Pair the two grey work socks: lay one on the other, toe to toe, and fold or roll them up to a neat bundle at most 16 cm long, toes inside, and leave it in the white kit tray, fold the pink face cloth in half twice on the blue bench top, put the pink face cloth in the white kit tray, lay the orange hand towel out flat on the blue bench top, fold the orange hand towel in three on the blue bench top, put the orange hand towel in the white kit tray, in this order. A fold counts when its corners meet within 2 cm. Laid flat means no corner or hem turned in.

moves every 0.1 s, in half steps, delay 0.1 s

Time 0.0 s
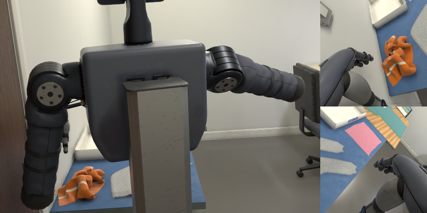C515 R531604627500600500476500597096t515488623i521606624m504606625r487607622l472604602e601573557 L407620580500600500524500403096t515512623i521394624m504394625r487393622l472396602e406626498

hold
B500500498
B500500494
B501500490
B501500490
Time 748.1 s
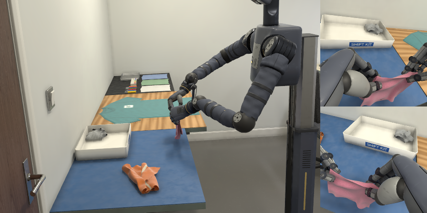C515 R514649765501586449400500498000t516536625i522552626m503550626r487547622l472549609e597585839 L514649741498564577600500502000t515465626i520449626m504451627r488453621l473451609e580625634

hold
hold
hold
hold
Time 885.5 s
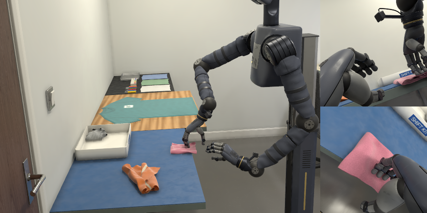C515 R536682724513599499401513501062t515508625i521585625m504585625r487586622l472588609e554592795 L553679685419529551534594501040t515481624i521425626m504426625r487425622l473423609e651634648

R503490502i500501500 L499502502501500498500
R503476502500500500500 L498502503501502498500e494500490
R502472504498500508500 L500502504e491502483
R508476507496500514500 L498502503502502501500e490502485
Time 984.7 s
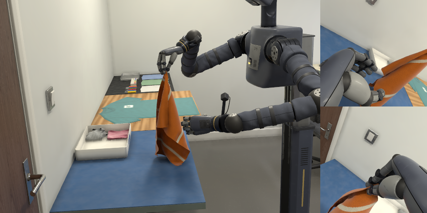C515 R500577683470591473411463474000t512539626i522548625m503550627r488547622l473549609e536590769 L527619633481521596598500520040t515481624i521426625m504425626r488425622l473423609e637593581

hold
hold
hold
hold
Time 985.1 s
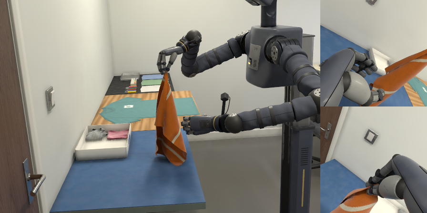C515 R500577683470591473411463474000t512539626i522548625m503550627r488547622l473549609e536590769 L527619633481521596598500520040t515481624i521426625m504425626r488425622l473423609e637593581

hold
hold
hold
hold
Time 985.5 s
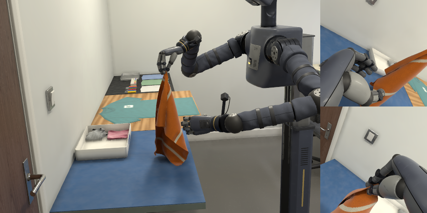C515 R500577683470591473411463474000t512539626i522548625m503550627r488547622l473549609e536590769 L527619633481521596598500520040t515481624i521426625m504425626r488425622l473423609e637593581

hold
hold
hold
hold
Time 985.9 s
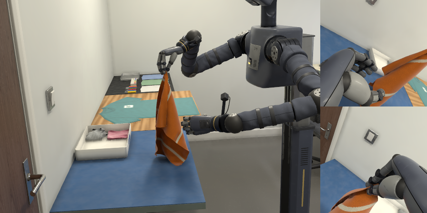C515 R500577683470591473411463474000t512539626i522548625m503550627r488547622l473549609e536590769 L527619633481521596598500520040t515481624i521426625m504425626r488425622l473423609e637593581

hold
hold
hold
hold
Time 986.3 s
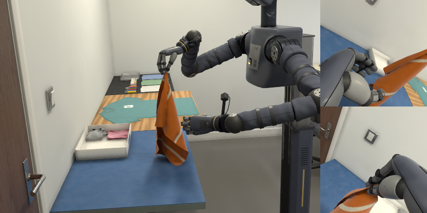C515 R500577683470591473411463474000t512539626i522548625m503550627r488547622l473549609e536590769 L527619633481521596598500520040t515481624i521426625m504425626r488425622l473423609e637593581

hold
hold
hold
hold
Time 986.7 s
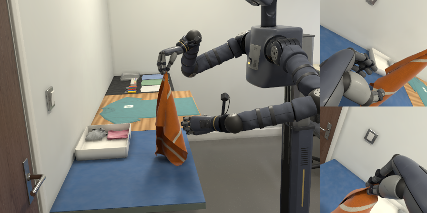C515 R500577683470591473411463474000t512539626i522548625m503550627r488547622l473549609e536590769 L527619633481521596598500520040t515481624i521426625m504425626r488425622l473423609e637593581

hold
hold
hold
hold
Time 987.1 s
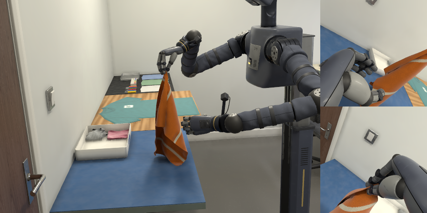C515 R500577683470591473411463474000t512539626i522548625m503550627r488547622l473549609e536590769 L527619633481521596598500520040t515481624i521426625m504425626r488425622l473423609e637593581

hold
hold
hold
hold
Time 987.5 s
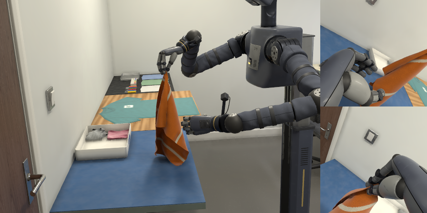C515 R500577683470591473411463474000t512539626i522548625m503550627r488547622l473549609e536590769 L527619633481521596598500520040t515481624i521426625m504425626r488425622l473423609e637593581

hold
hold
hold
hold
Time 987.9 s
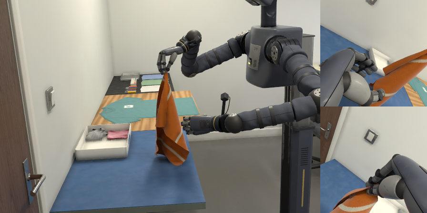C515 R500577683470591473411463474000t512539626i522548625m503550627r488547622l473549609e536590769 L527619633481521596598500520040t515481624i521426625m504425626r488425622l473423609e637593581

hold
hold
hold
hold
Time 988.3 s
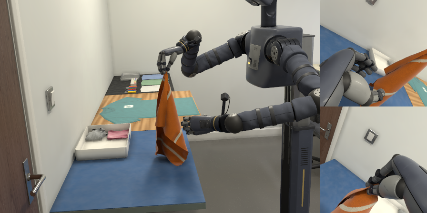C515 R500577683470591473411463474000t512539626i522548625m503550627r488547622l473549609e536590769 L527619633481521596598500520040t515481624i521426625m504425626r488425622l473423609e637593581

hold
hold
hold
hold
hold
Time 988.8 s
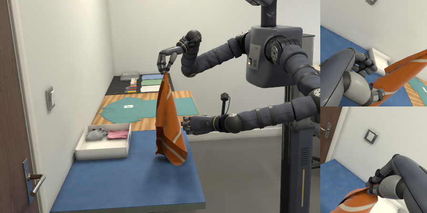C515 R500577683470591473411463474000t512539626i522548625m503550627r488547622l473549609e536590769 L527619633481521596598500520040t515481624i521426625m504425626r488425622l473423609e637593581

hold
hold
hold
hold
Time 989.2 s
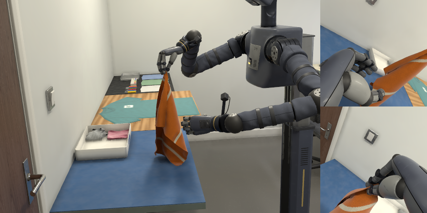C515 R500577683470591473411463474000t512539626i522548625m503550627r488547622l473549609e536590769 L527619633481521596598500520040t515481624i521426625m504425626r488425622l473423609e637593581

hold
hold
hold
hold
hold
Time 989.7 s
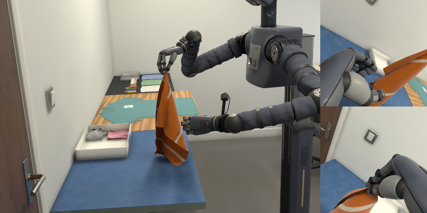C515 R500577683470591473411463474000t512539626i522548625m503550627r488547622l473549609e536590769 L527619633481521596598500520040t515481624i521426625m504425626r488425622l473423609e637593581

hold
hold
hold
hold
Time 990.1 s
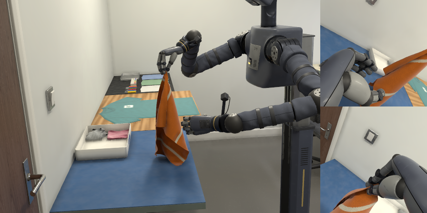C515 R500577683470591473411463474000t512539626i522548625m503550627r488547622l473549609e536590769 L527619633481521596598500520040t515481624i521426625m504425626r488425622l473423609e637593581

hold
hold
hold
hold
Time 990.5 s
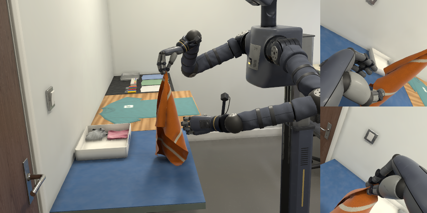C515 R500577683470591473411463474000t512539626i522548625m503550627r488547622l473549609e536590769 L527619633481521596598500520040t515481624i521426625m504425626r488425622l473423609e637593581

hold
hold
hold
hold
hold
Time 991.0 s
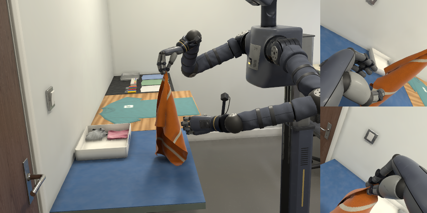C515 R500577683470591473411463474000t512539626i522548625m503550627r488547622l473549609e536590769 L527619633481521596598500520040t515481624i521426625m504425626r488425622l473423609e637593581

hold
hold
hold
hold
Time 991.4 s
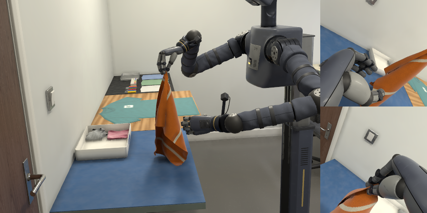C515 R500577683470591473411463474000t512539626i522548625m503550627r488547622l473549609e536590769 L527619633481521596598500520040t515481624i521426625m504425626r488425622l473423609e637593581

hold
R502498501498508499500e497492498 L495506501
R501496503497516498500e493484496 L489512503500498500500e494524510
R499494502496522500500e491474492 L483518502502496501500e494536518
R499494502496528500500e488466488 L480522502e490540522
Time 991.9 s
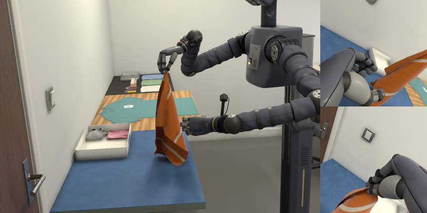C515 R500576684468591474409463482000t512539626i522548625m503550627r488547622l473549609e534587768 L525621633480521596598500520040t515481624i521426625m504425626r488425622l473423609e636597583

R502494501496530500500e487462483 L476522505500496500500e487540522
R501494503496532500500e489462480 L475524504e486540524
R501492503494532499500e490460478 L477524503500496500500e486536524
R501492503494532499500t504517495e491460476 L476524505500496500500e483530520
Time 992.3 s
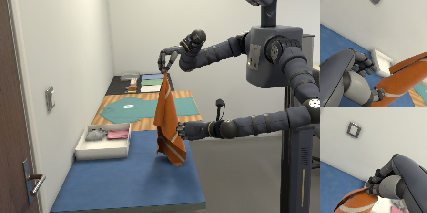C515 R500575684463590478407463502000t512539626i522548625m503550627r488547622l473549609e532580765 L521626633478521595597500522040t515481624i521426625m504425626r488425622l473423609e633604587

R502494501497532498500t504516495e491454476 L476524505500494500500
R501494498497532498500e487422486 L475524504
R500492500496532500500t504517495e488386497 L477524503500496500500
R498492503494530499500e497382494 L479522504500496500500
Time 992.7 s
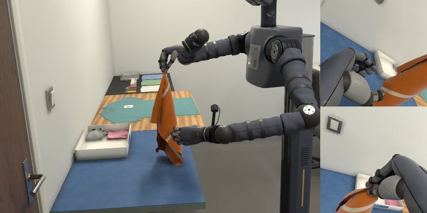C515 R500574684459590484411464529000t512538626i522548625m503549627r488547622l473549609e529561760 L514632634475520595597500526040t515481624i521426625m504425626r488425622l473423609e628611592

R500492504495524497500t504519494i498493497e503410490 L484520504500496500500
R501494503497518498500t504521494i498492497m501494497e505444487 L487514502
R501496503498510499500t504523493i498491496m501493496 L493506500
R500500500t504517495i499493497m501495497
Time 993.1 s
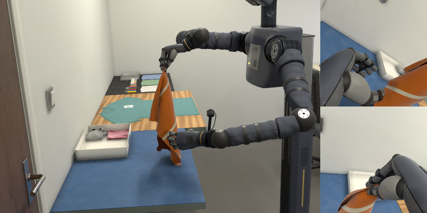C515 R500572685457589488417466545000t512539626i521549625m503550627r488547622l473549609e530548758 L511635635473520594596500528040t515481624i521426625m504425626r488425622l473423609e625614594

Rt504515495i499494497e501494498
hold
Rt504515496
hold
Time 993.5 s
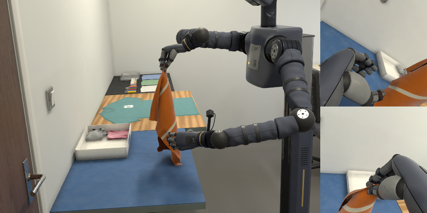C515 R500573685457590489417466545000t512539626i521550625m503550627r488547622l473549609e530547758 L511635635473520594596500528040t515481624i521426625m504425626r488425622l473423609e625614594

hold
hold
hold
hold
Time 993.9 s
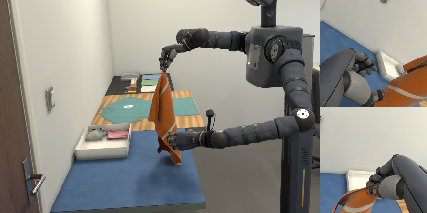C515 R500573685457590489417466545000t513540626i521550625m503550627r488547622l473549609e530547758 L511635635473520594596500528040t515481624i521426625m504425626r488425622l473423609e625614594

hold
hold
hold
hold
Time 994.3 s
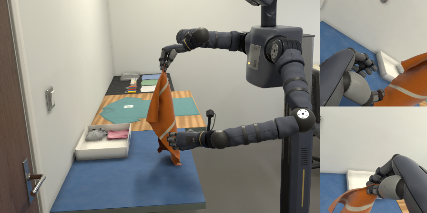C515 R500573685457590489417466545000t513540626i521550625m503550627r488547622l473549609e530547758 L511635635473520594596500528040t515481624i521426625m504425626r488425622l473423609e625614594

hold
hold
hold
hold
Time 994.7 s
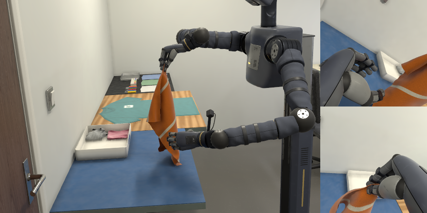C515 R500573685457590489417466545000t513540626i521550625m503550627r488547622l473549609e530547758 L511635635473520594596500528040t515481624i521426625m504425626r488425622l473423609e625614594

hold
hold
hold
hold
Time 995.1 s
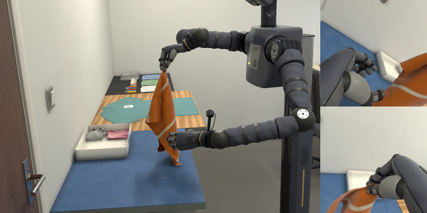C515 R500573685457590489417466545000t513540626i521550625m503550627r488547622l473549609e530547758 L511635635473520594596500528040t515481624i521426625m504425626r488425622l473423609e625614594

hold
hold
hold
hold
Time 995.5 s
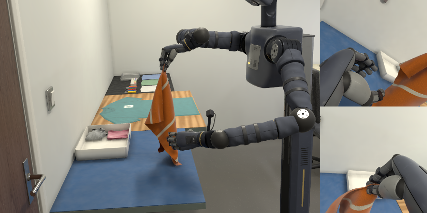C515 R500573685457590489417466545000t513540626i521550625m503550627r488547622l473549609e530547758 L511635635473520594596500528040t515481624i521426625m504425626r488425622l473423609e625614594

hold
hold
hold
hold
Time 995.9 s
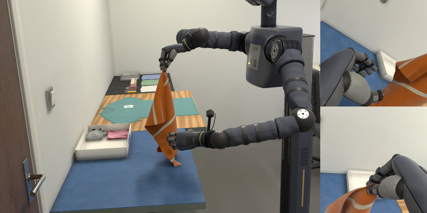C515 R500573685457590489417466545000t513540626i521550625m503550626r488547622l473549609e530547758 L511635635473520594596500528040t515481624i521426625m504425626r488425622l473423609e625614594

hold
hold
hold
hold
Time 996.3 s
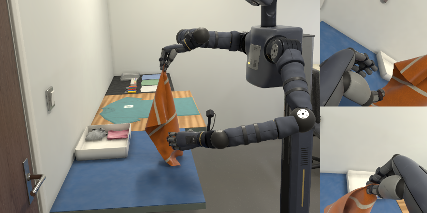C515 R500573685457590489417466545000t514540626i521550625m503550626r488547622l473549609e530547758 L511635635473520594596500528040t515481624i521426625m504425626r488425622l473423609e625614594

hold
hold
hold
hold
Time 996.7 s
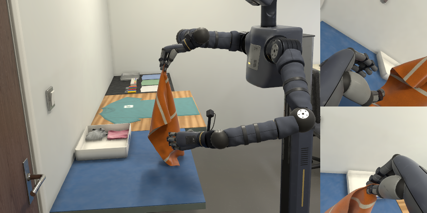C515 R500573685457590489417466545000t514540626i521550625m503549626r488547622l473549609e530547758 L511635635473520594596500528040t515481624i521426625m504425626r488425622l473423609e625614594

hold
hold
hold
hold
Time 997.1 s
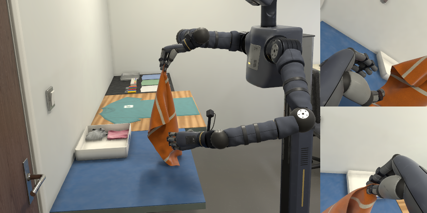C515 R500573685457590489417466545000t514540626i521550625m503550626r488547622l473549609e530547758 L511635635473520594596500528040t515481624i521426625m504425626r488425622l473423609e625614594

hold
hold
hold
hold
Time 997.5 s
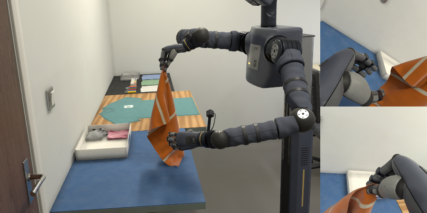C515 R500573685457590489417466545000t514540626i521550625m503550626r488547622l473549609e530547758 L511635635473520594596500528040t515481624i521426625m504425626r488425622l473423609e625614594

hold
hold
hold
hold
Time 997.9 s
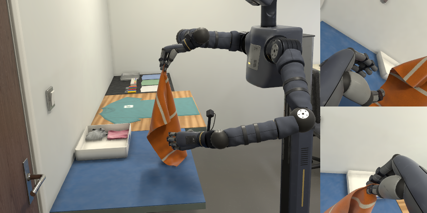C515 R500573685457590489417466545000t514540626i521550625m503549626r488547622l473549609e530547758 L511635635473520594596500528040t515481624i521426625m504425626r488425622l473423609e625614594

hold
hold
hold
hold
